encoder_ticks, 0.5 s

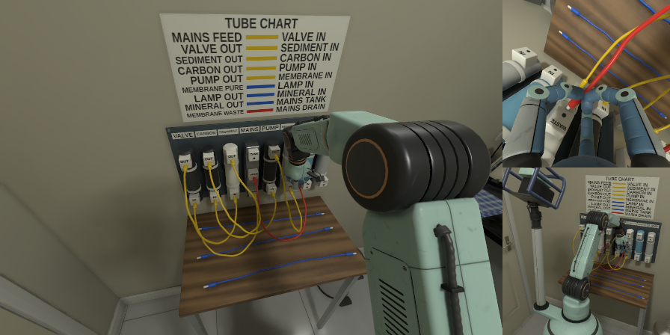R joints 1 26 84 -14 52 -89, 587 -60 1055, 20 -20 -96, -7 97 -22, 0, tips 0 -12 133, 3 4 134, -7 5 133. Torso joints 281. Base. Head -8 36. Camera 59 198 1547, 80 -11 -59, -14 -99 0
2060,2340,3002,1887,2641,1037,0,0,-12,133,3,4,134,-7,5,133,281,0,0,2048,1956,2457

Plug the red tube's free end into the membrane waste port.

2066,2333,3005,1899,2619,990,9,0,5,121,-18,-11,112,11,-6,116,281,0,0,2048,1957,2458
